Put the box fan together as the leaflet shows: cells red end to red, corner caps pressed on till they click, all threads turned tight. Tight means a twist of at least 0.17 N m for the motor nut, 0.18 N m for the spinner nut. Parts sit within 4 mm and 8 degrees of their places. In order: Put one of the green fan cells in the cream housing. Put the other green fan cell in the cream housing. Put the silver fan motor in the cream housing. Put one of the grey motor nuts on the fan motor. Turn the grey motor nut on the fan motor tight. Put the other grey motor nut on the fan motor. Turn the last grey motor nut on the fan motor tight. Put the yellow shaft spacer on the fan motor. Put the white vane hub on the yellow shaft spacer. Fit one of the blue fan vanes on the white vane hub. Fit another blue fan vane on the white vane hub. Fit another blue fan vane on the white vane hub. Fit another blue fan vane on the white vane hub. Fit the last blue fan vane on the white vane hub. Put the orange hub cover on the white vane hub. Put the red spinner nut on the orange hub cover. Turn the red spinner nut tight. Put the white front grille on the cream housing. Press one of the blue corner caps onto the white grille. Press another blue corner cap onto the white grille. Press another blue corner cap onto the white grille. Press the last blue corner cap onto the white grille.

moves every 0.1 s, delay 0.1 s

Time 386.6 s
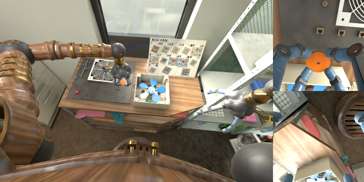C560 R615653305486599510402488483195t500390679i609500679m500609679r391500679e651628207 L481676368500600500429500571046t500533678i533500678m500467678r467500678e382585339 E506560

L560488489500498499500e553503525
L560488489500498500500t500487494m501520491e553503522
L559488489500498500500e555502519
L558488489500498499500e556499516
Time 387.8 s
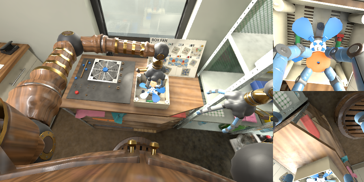C560 R614653305486599510402488483195t500390679i609500679m500609679r391500679e651628207 L531669360500600500426500567046t500533678i533501678m500467678r467500678e427588357 E506560

L499525498
L499529499
L499527499e504512497
L498520499
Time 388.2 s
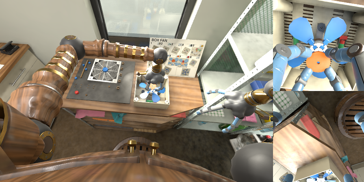C560 R614653305486598510402488483195t500390679i609500679m500609679r391500679e651628207 L531678359500600500426500567046t500533678i533501678m500467678r467500678e428593355 E506560

L499512498
L499508498
L499506499
L499504500
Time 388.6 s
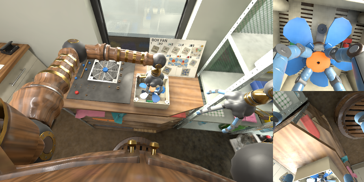C560 R614653305486598510402488483195t500390679i609500679m500609679r391500679e651628207 L531685359500600500426500567046t500533678i533501678m500467678r467500678e429596355 E506560

Lt500486494i480499491m500520491r520501491
hold
L499500499
hold
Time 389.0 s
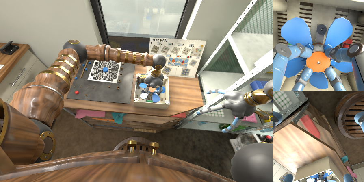C560 R614653305486598510402488483195t500390679i609500679m500609679r391500679e651628207 L531687359500600500426500567046t500533678i533500678m500467678r467501678e429597354 E506560

hold
L499500498
L499501498
hold
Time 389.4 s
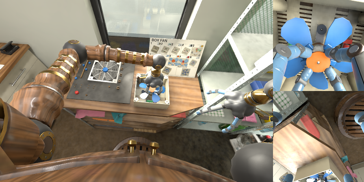C560 R614653305486598510402488483195t500390679i609500679m500609679r391500679e651628207 L531687359500600500426500567046t500533678i533500678m500467678r467501678e429597354 E506560

L499501499t500487494i481500492r519499491
Lm501519491
L499502499
hold
Lm500520491
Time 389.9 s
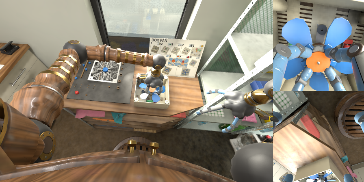C560 R614653305486598510402488483195t500390679i609500679m500609679r391500679e651628207 L531687359500600500426500567046t500533678i533500678m500467678r467500678e429597354 E506560

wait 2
Lt500493497i490500496m500510496r510500496
Lt500501500i499500500m500501500r501500500
Li501500500m500499500r499500500
Lt500502500i502500500m500499500r499500500
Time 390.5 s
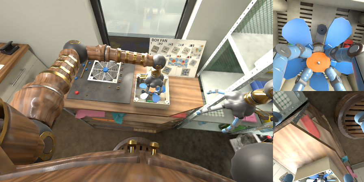C560 R614653305486598510402488483195t500390679i609500679m500609679r391500679e651628207 L531687359500600500426500567049t500534678i534500678m500465678r466500679e429597354 E506560

Lt500502500i502500500m500498499r499500499
Lt500503500i503500500m500498499r498500499
L499501499t500507501i507500501m500495500r494500500
Lt500508502i509500502
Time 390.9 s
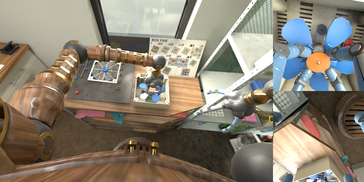C560 R614653305486598510402488483195t500390679i609500679m500609679r391500679e651628207 L531687359500600500426500567053t500536677i535500677m500463678r464500678e429597354 E506560

Lt500508502i509500503m500496501
Lt500506501i508500502
Lt500505501i507500502
hold
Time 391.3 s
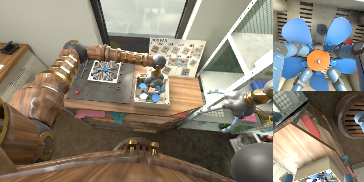C560 R614653305486598510402488483195t500390679i609500679m500609679r391500679e651628207 L531687359500600500426500567065t500544679i542500678m500459679r459500678e429597354 E506560

Lt500500501
Lt500499500
L498496499i504500502
L499487499t500499500
L499477499t500498499i499500500
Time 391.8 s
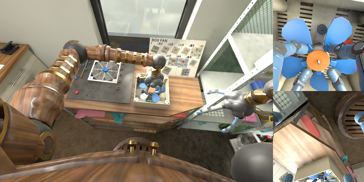C560 R614653305486598510402488483195t500390679i609500679m500609679r391500679e651628207 L531687359500600500426500567066t500544679i546500679m500459679r459500678e429597354 E506560

L499472499t500498500i496500499e500483505
L499477499i495500499e501486504
L499489499
hold
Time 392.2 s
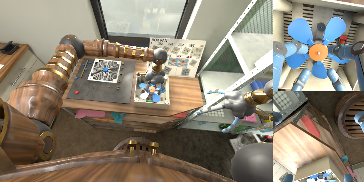C560 R614653305486598510402488483195t500390679i609500679m500609679r391500679e651628207 L531676359500600501426500567064t500542679i544500679m500459679r459500678e428591356 E506560

hold
hold
L493486499500496500500t500494500i494500500m500505501r505500501
L484476499500491500500t500488500i488500500m500511501r510500501
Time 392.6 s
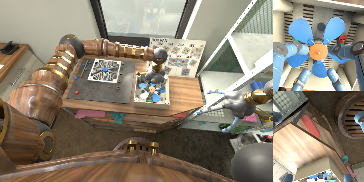C560 R614653305486599510402488483195t500390679i609500679m500609679r391500679e651628207 L531676359500600500426500567064t500542679i542500679m500459679r459500678e428591356 E506560

L465484500500481500500t500489500i488500500m500512500r512500500
L448499499500471500500t500494498i491500497m500509497r509500497e452505488
L438506499500466500500t500498499i497500499m500503499r503500499e443510481
L434507499499464500500t500496499i495500498m500506498r505500498e441512475
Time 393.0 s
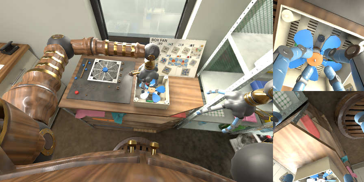C560 R614653305486598510402488483195t500390679i609500679m500609679r391500679e650628207 L517670359500600501410500543040t500530679i530500679m500470679r470500679e413590353 E506560

L433507500499462500500t500491497i488500495m500513495r512500495e440513469
L433508499500462500500t500500501i501500501m500499501r500500501e442513464
L434508499500463501500e445512461
L434507499499463501500m500493503e448511457
